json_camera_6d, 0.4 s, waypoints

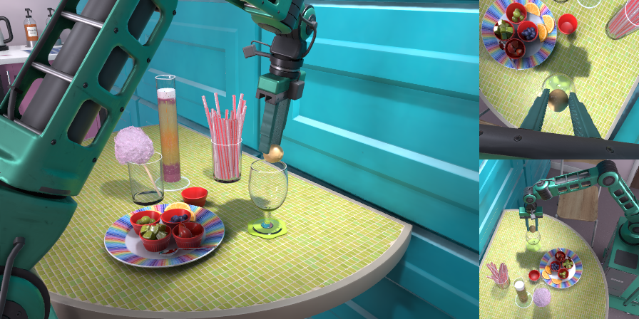R 69 -35 968, -14 88 45, 54 -32 78, 39. Camera 549, 0 -93 -37
{"arm": {"position": [0.069, -0.035, 0.968], "rotation": [-0.827, -0.357, 0.434, 0.544, -0.315, 0.778], "gripper": 0.039}}

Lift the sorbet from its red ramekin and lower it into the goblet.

{"arm": {"position": [0.066, -0.008, 0.984], "rotation": [-0.827, -0.357, 0.434, 0.544, -0.315, 0.777], "gripper": 0.035}}
